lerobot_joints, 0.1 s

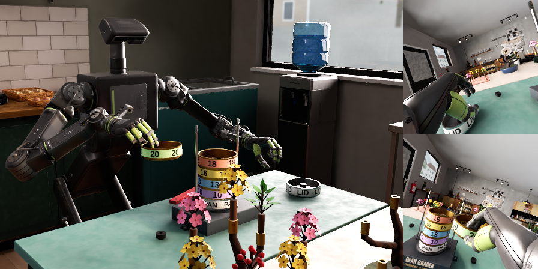R joints 27 47 -27 138 9 -62 68, 495 -162 226, 65 36 -68, 75 -13 65, 4, tips 15 35 124, 23 56 125, 6 51 125, -10 43 56, -22 42 51. L joints 22 50 -30 108 -7 -35 81, 601 279 116, 70 -22 -67, -71 -23 -67, 27, tips 15 -26 124, 23 -68 125, 7 -67 125, -10 -40 66, -21 -39 60. Torso joints 310. Base. Camera 1698 -976 587, -75 63 -22, 64 77 1
{"right_j1.pos": 26.8, "right_j2.pos": 47.3, "right_j3.pos": -26.6, "right_j4.pos": 138.2, "right_j5.pos": 9.3, "right_j6.pos": -62.1, "right_j7.pos": 67.8, "right_grip.pos": 4, "right_thumb_x.pos": 15.3, "right_thumb_y.pos": 35.0, "right_thumb_z.pos": 124.2, "right_index_x.pos": 23.1, "right_index_y.pos": 56.5, "right_index_z.pos": 125.2, "right_middle_x.pos": 6.1, "right_middle_y.pos": 51.1, "right_middle_z.pos": 124.9, "right_ring_x.pos": -10.2, "right_ring_y.pos": 43.1, "right_ring_z.pos": 56.0, "right_little_x.pos": -22.1, "right_little_y.pos": 42.0, "right_little_z.pos": 50.9, "left_j1.pos": 22.4, "left_j2.pos": 50.4, "left_j3.pos": -30.0, "left_j4.pos": 107.6, "left_j5.pos": -7.4, "left_j6.pos": -34.5, "left_j7.pos": 80.8, "left_grip.pos": 28, "left_thumb_x.pos": 15.3, "left_thumb_y.pos": -25.8, "left_thumb_z.pos": 124.1, "left_index_x.pos": 23.1, "left_index_y.pos": -67.8, "left_index_z.pos": 125.0, "left_middle_x.pos": 6.6, "left_middle_y.pos": -67.3, "left_middle_z.pos": 125.1, "left_ring_x.pos": -9.7, "left_ring_y.pos": -40.2, "left_ring_z.pos": 66.0, "left_little_x.pos": -21.1, "left_little_y.pos": -38.7, "left_little_z.pos": 60.0, "t1.pos": 310.3, "forward.pos": 0.0, "left.pos": 0.0, "turn_left.pos": 0.0}

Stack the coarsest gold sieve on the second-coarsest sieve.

{"right_j1.pos": 36.8, "right_j2.pos": 38.9, "right_j3.pos": -32.9, "right_j4.pos": 136.7, "right_j5.pos": 9.6, "right_j6.pos": -69.3, "right_j7.pos": 65.5, "right_grip.pos": 0, "right_thumb_x.pos": 16.3, "right_thumb_y.pos": 47.6, "right_thumb_z.pos": 120.2, "right_index_x.pos": 22.1, "right_index_y.pos": 50.1, "right_index_z.pos": 123.0, "right_middle_x.pos": 5.5, "right_middle_y.pos": 47.0, "right_middle_z.pos": 122.5, "right_ring_x.pos": -10.7, "right_ring_y.pos": 42.6, "right_ring_z.pos": 55.6, "right_little_x.pos": -21.7, "right_little_y.pos": 42.0, "right_little_z.pos": 50.8, "left_j1.pos": 19.4, "left_j2.pos": 51.7, "left_j3.pos": -26.8, "left_j4.pos": 100.8, "left_j5.pos": -9.5, "left_j6.pos": -26.2, "left_j7.pos": 83.2, "left_grip.pos": 28, "left_thumb_x.pos": 14.8, "left_thumb_y.pos": -25.3, "left_thumb_z.pos": 124.1, "left_index_x.pos": 23.1, "left_index_y.pos": -67.7, "left_index_z.pos": 125.0, "left_middle_x.pos": 6.6, "left_middle_y.pos": -67.5, "left_middle_z.pos": 125.1, "left_ring_x.pos": -9.7, "left_ring_y.pos": -40.3, "left_ring_z.pos": 65.4, "left_little_x.pos": -20.9, "left_little_y.pos": -38.7, "left_little_z.pos": 60.0, "t1.pos": 310.8, "forward.pos": 0.0, "left.pos": -0.1, "turn_left.pos": 0.0}
